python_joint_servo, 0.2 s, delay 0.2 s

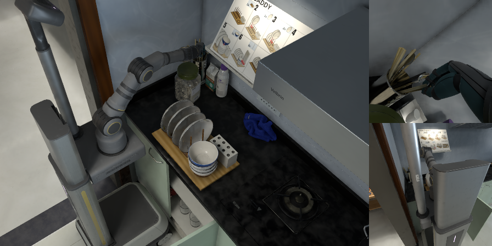R joints -3 41 11 75 54 6 -70, 702 163 1038, 41 10 -91, 82 40 42, 0, tips 13 32 104, 20 45 104, 5 46 106. Torso joints 573. Base. Camera -284 -1025 2323, 38 51 -77, 81 -59 0
arm.servo_j([-0.058, 0.721, 0.191, 1.307, 0.949, 0.106, -1.229])
arm.gripper.move(0.000)
arm.move_thumb(0.013, 0.032, 0.104)
arm.move_index(0.020, 0.045, 0.104)
arm.move_middle(0.005, 0.046, 0.106)
torso.move(0.573)
base.move(0.000, 0.000, 0.000)

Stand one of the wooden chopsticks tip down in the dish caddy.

arm.servo_j([-0.266, 0.535, -0.141, 1.327, 0.796, 0.296, -0.934])
arm.move_thumb(0.013, 0.034, 0.105)
arm.move_index(0.020, 0.045, 0.105)
arm.move_middle(0.005, 0.045, 0.105)
